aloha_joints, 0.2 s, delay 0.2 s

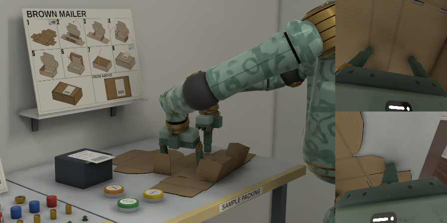R joints 58 29 -67 75 88 -102 72, 520 -201 815, 1 -2 -100, 3 -100 2, 0. L joints 67 14 -85 68 96 -78 -17, 506 18 817, -1 -26 -96, -100 3 0, 103. Torso joints 357. Base. Camera -176 1432 1280, 45 -87 -19, -89 -46 1
[1.172, 0.242, -1.481, 1.191, 1.679, -1.357, -0.293, 0.94, 1.006, 0.499, -1.161, 1.311, 1.538, -1.779, 1.249, 0.00, 0.357, 0.000, 0.000, 0.000]

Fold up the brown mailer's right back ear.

[1.156, 0.225, -1.481, 1.147, 1.677, -1.344, -0.324, 0.94, 1.002, 0.482, -1.160, 1.275, 1.523, -1.761, 1.224, 0.00, 0.356, 0.000, 0.000, 0.000]
